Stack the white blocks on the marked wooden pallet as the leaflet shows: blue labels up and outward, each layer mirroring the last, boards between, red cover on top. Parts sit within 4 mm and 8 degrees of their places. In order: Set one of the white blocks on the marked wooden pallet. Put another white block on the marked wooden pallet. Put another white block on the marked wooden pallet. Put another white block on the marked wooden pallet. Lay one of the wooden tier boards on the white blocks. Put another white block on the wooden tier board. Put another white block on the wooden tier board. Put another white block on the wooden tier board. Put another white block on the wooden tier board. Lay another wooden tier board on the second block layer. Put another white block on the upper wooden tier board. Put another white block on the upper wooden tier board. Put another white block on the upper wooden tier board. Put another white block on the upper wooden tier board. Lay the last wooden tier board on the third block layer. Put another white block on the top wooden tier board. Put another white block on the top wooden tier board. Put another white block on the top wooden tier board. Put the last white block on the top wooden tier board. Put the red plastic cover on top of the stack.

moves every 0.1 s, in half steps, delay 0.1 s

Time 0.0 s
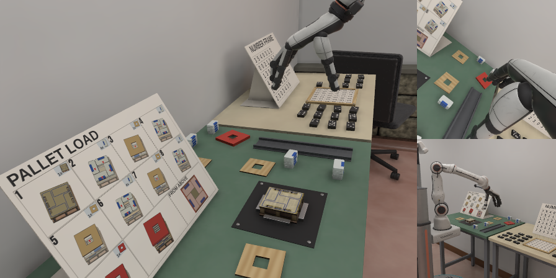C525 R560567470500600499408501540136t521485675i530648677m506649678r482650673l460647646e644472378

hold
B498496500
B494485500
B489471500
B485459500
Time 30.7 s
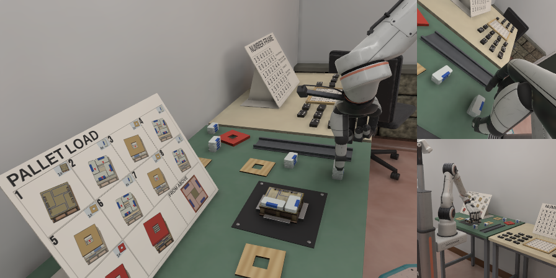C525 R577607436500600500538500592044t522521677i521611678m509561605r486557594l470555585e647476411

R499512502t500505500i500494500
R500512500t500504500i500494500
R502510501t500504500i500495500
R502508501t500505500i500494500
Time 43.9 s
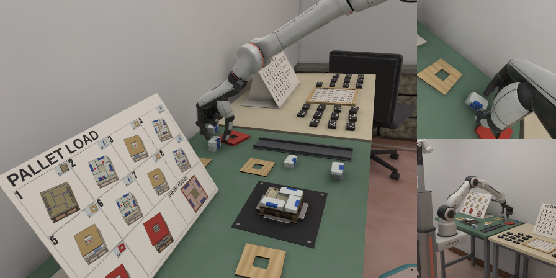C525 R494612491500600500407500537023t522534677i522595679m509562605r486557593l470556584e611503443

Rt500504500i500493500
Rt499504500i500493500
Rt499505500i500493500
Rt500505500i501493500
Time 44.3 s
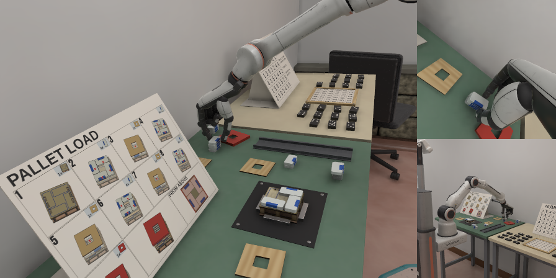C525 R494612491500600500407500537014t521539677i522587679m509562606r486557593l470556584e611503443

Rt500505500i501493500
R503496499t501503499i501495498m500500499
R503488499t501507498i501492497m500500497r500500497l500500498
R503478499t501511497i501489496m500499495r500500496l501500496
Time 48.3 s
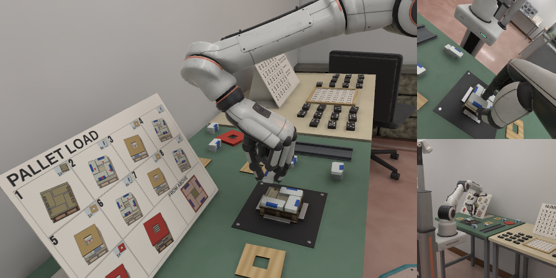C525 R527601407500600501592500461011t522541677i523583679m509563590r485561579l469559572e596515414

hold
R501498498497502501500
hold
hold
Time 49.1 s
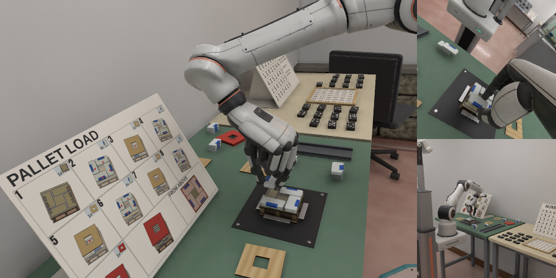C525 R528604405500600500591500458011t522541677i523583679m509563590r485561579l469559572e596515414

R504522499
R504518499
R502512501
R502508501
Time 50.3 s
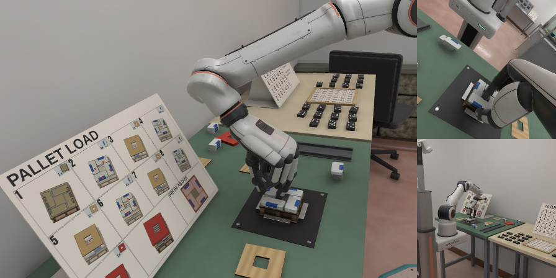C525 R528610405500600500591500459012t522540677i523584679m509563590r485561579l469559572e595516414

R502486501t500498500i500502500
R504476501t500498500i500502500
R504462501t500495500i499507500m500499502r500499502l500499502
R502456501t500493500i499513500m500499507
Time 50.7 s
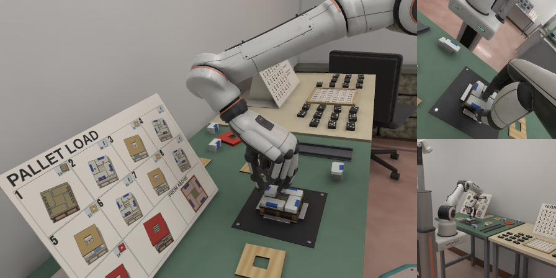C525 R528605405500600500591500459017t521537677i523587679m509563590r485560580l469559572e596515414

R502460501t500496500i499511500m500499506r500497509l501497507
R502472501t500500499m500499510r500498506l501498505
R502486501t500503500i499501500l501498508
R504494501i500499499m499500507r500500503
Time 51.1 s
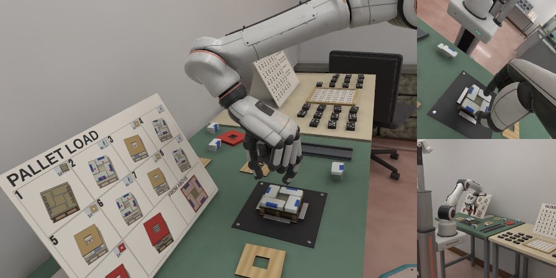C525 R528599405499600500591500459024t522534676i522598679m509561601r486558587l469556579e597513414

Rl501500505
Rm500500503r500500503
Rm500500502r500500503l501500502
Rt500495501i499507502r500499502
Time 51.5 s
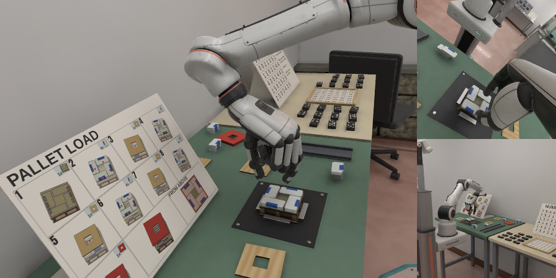C525 R528599405500600500591500459022t522536677i522597678m509561605r486558591l469556584e597513414

Rt499479503i498524503r500499502
Rt500465502i499538501r500499502
Rt501460498i501537497r500500502
Rt500468495i501528495
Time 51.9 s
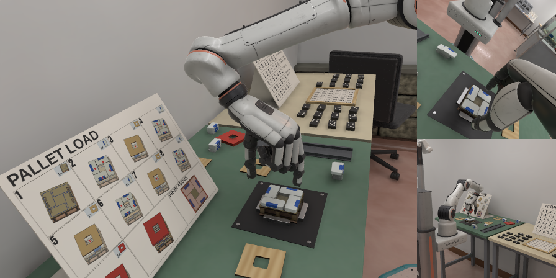C525 R528599405500600500591500459074t521503679i521634680m509562605r486556593l470555585e597513414

Rt500482496
Rt500492498
hold
Rt500507501i500497501
R504500506500496500500t500513501i500492502
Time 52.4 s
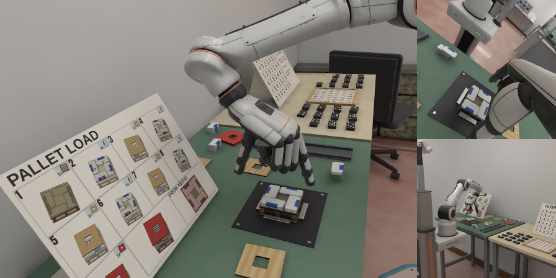C525 R528599405500600500591500459098t522486676i521648676m509562605r486557594l470555585e597513414

R509500512500488500500t500516501i500489502
R515504524500474500500t500513500i500488501
R522506535500460500500t500512500i500488500
R521512550502446501500t500513500i500489500
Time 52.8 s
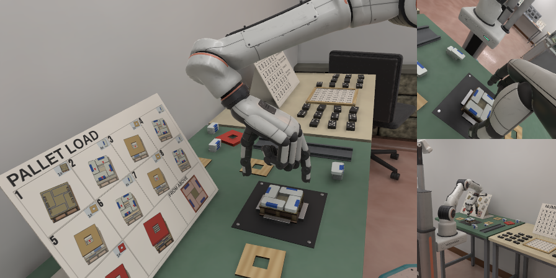C525 R530600410500600499597500477071t522504677i521633678m509562605r486557594l470555585e598512414

R518518563502432501500t500515500i500489500
R508524573503424499500t500513498i500489500
R498526578504420499500t500510495i500489500
R488532578504420499500t500509489i500489496
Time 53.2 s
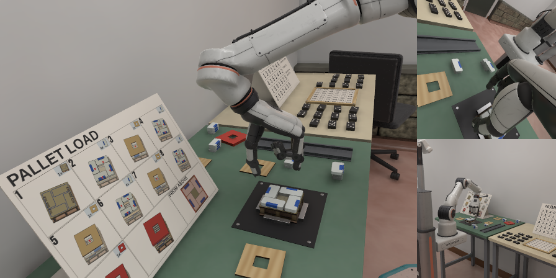C525 R532605426499600499594501533047t522521675i521619678m509562605r486557594l470555585e601508413

R478534575504422499500t501508484i500489489
R473532571504430501500t500504489i501488481
R472530562504438501500t501503491i502489483
R474526550504452501500t501505494i501496491
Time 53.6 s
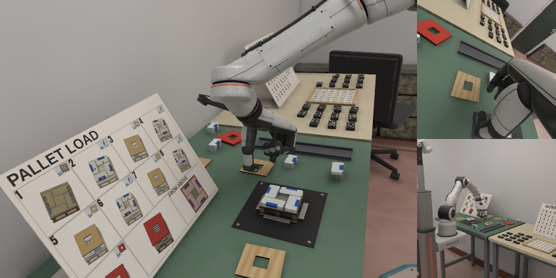C525 R525614442501600499560500580030t523530659i523601658m509562605r486557594l470555585e602506413

R481520538503464503500i500501501
R487514525503476503500t501506497i500501503m500500499r500500499l500500499
R493510514501488503500t500499499i501499498m500500501r500501500l501500500
R497504508501494503500t499497503i500499499m500501500
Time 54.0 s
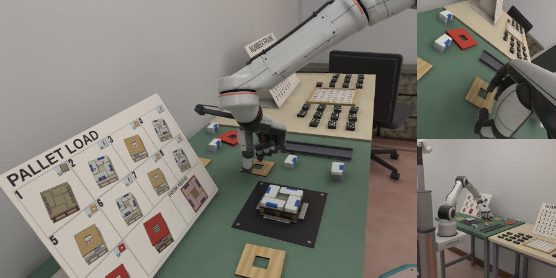C525 R522618447501600500547500588025t524534655i524601658m509561605r486557593l470556585e602506414

Rt499500501i500496496m500500499r500500499l500500499
Rt500501500i500499499m500501500r500500501l500499500
Rm500500501l500499500
R502500501i500497500m500500501r500500501l500500501
R502506501t501505499i501495500
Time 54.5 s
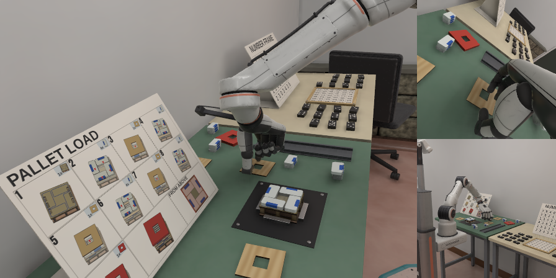C525 R522618447500600500547500588025t523534655i524599657m509562606r486557594l470555585e603505414

R502512501t501506500i501495500
R502514501500502500500t501505500i501495500
R503514499i500495500
R502512501t500502500i500495500
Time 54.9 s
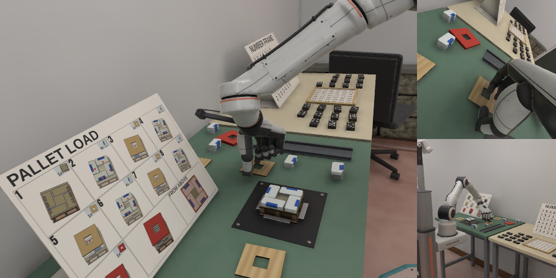C525 R522620447500600500548500588016t524540655i525593657m509562605r486557594l469555585e601507414

R502510501i500495500
R502508501t500503500i501495500
R504506501t500503500i501494500
Rt500504500i501495500
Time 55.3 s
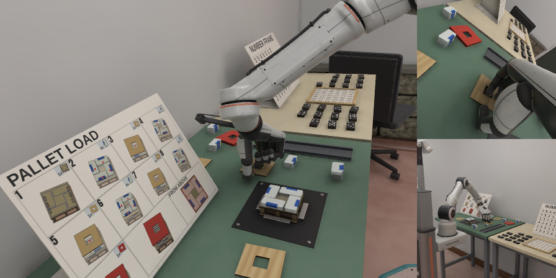C525 R522623447500600500548500588011t524542655i525587657m509562605r486557594l469555585e601508414

Rt500504499i500495500
Rt500501498i500499499r500500499l501500499
Rt500503498i500497498m500500497r500500497l501501497
R503500499t501505497i501495497m500499495r500500496l501501496
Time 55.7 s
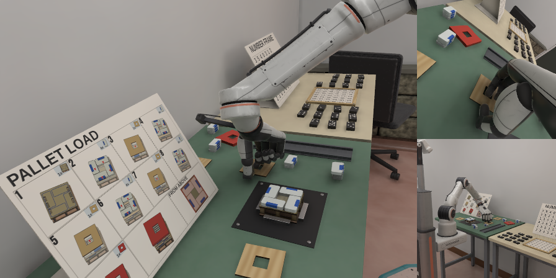C525 R522623447500600500548500588009t524543655i525585656m509562605r486557593l470555584e601508414

R503494499t501506498r500500496l501501496
R502486501t501507498i501494498m500500495r500500496l501501496
R503474499m500500495r500500496
R505466485r500501496l500501497
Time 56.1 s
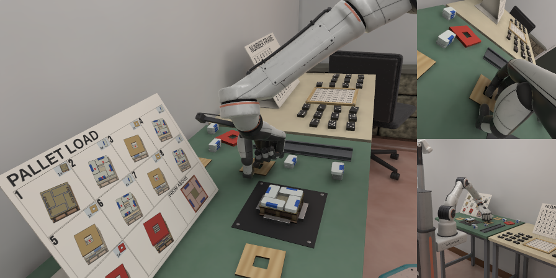C525 R522620446500600500548500588009t525543655i525585656m509561598r486557588l470557579e602506414

R508464465500498500500m500500496r500501496l500501497
R510466434m500500496r500501496l500501497
R515468408500498500500
R520470388500496500500m500501496r500501496l500501497
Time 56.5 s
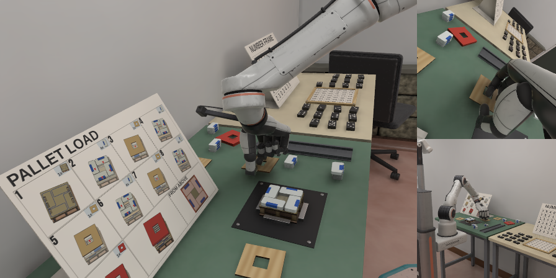C525 R524612429499600501546500589009t525543655i525585657m509561593r486558583l470558575e606502408

R522472383
R520476388499496497500
R517482396m500502498r499502498l500501499
R516488412498498499500
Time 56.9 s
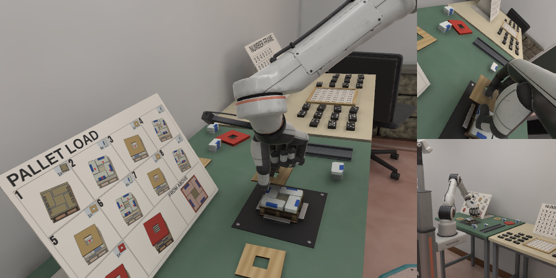C525 R528608408500600501544499590009t525543655i525585657m509563590r486559580l469559573e609500398

R514494431498498499500
R509502456
R504506476
R503504491
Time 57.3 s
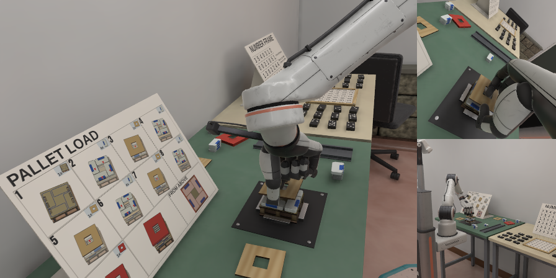C525 R530608396500600501543499590010t525543655i525585657m509564589r486560580l469560572e610500393

hold
hold
hold
R504504501497498501500
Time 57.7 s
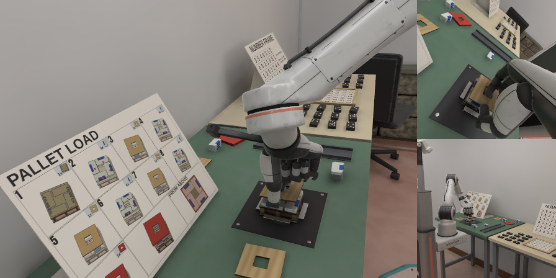C525 R530608396500600500543500590010t525543655i525585657m509564589r486560580l469560572e610501393

R503510503
R503514503
R503514503
R504512501
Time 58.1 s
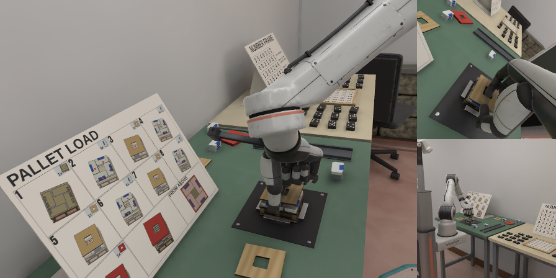C525 R530612397500600499542501591010t525543655i525585657m509564589r486560580l469560572e609501394

R502506501
R502502501
hold
hold
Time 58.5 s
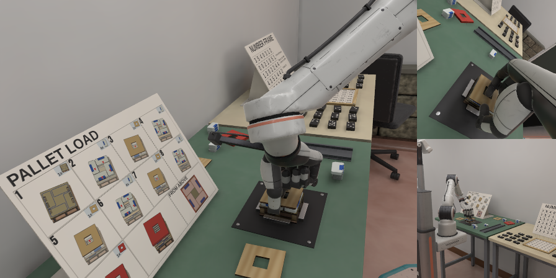C525 R530613397500600499542501591010t525543655i525585657m509564589r486560580l469560572e609501393

hold
Rt500503499i501497499
R502500501t500501500i500499500
Rt500499500i500501500
R502496501t500498500i499502500
R502484501t500497500i499503500
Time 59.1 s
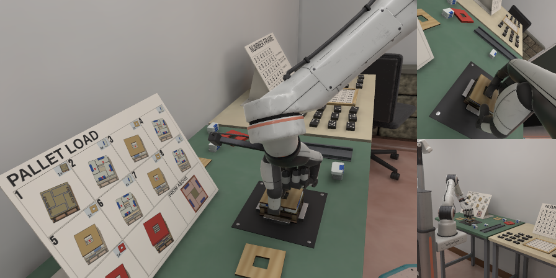C525 R530613397500600499542501591011t525543655i525585657m509564589r486560580l469560572e609501393

R504474501t500494500i499508500m500499505r500498503l500499502
R504464501t499493500i499510500m500499508r500497509l501497507
R502458501t499495500m500499508r500500507l500498505
R502462501m500500509r500499504l501498507
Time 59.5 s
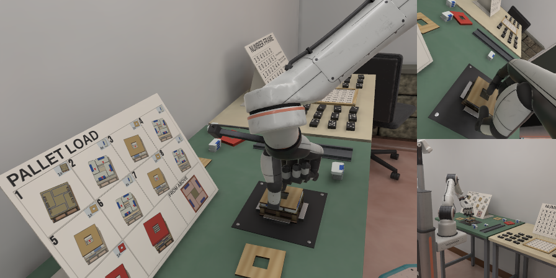C525 R530607397499600499542501591021t524536655i524595657m509563595r486558585l469558577e611499394

R502470501m500499508r500500503l500500504
R502484501i500501500m500499507r500500503l501500502
R502494501r500500503l501500502
Rr500500503
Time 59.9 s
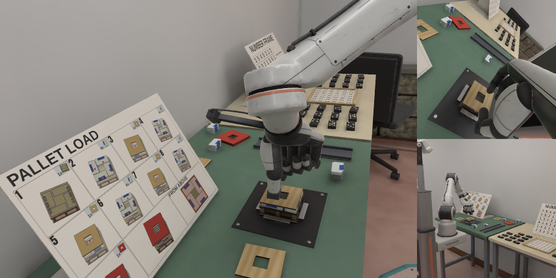C525 R530602397500600499542501591023t524535655i524597657m509562605r486558590l469557582e612498394

Rt500501499r500500503
Rl500499501
Rt500497505i498505507l500499501
Rt500484517i497521518r500500501
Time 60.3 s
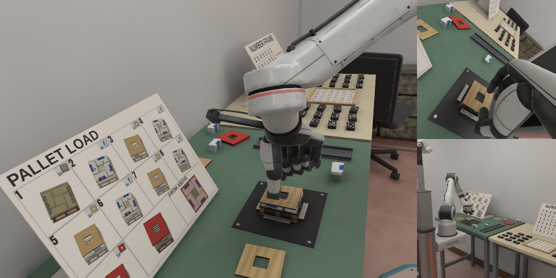C525 R530602397500600499542501591024t524535656i523599658m509562605r486558593l469556583e612498394

Rt499469522i497539520l501499501
Rt500459515i500538512r500499501
Rt499465504i501528501
Rt498480498
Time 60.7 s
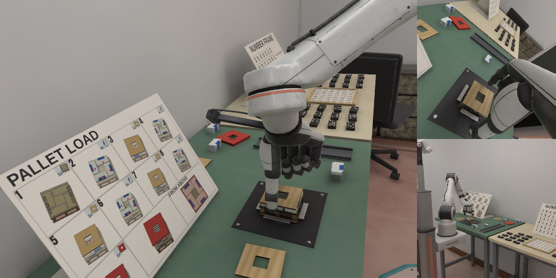C525 R530602397500600499542501591089t523493677i521644678m509562605r486557594l470555585e612498394

Rt498492498
hold
hold
hold
R512496508501508498500t500510501i500496501
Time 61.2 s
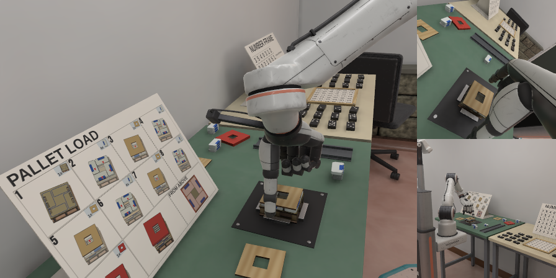C525 R530602397500600499542501591099t521485675i521648676m509562605r486557594l470555585e612498394

R523494519501520498500t500516502i500490502
R541492533500540500500t500516501i500490501
R560490546500558500500t500512500i500488500
R575490558500570500500t500510500i500488500
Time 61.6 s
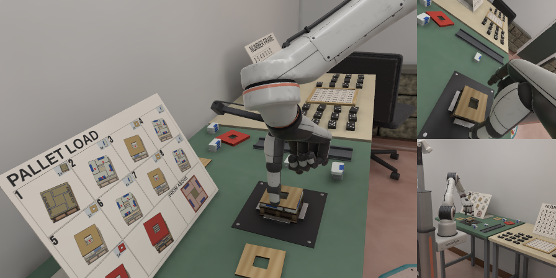C525 R541601405499600500571500570072t521504677i521633678m509562605r486557594l470555585e613496399

R585494566499580497500t500512500i500487500
R588498569499584497500t500513500i500487500
R588502569499586497500t500511500i500488500
R587504566499582497500t500509500i500488500
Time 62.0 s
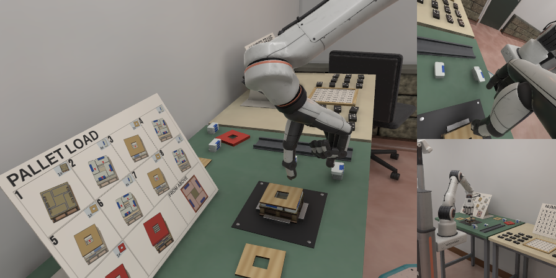C525 R557601418499600500598501522052t521517677i521619678m509562605r486557594l470555585e619490411

R582506562499578497500t500509500i500488500
R570510554499566497500t500509500i500488500
R553512542499552497500t500509500i500490500
R537510528499534497500t500502500i500495500
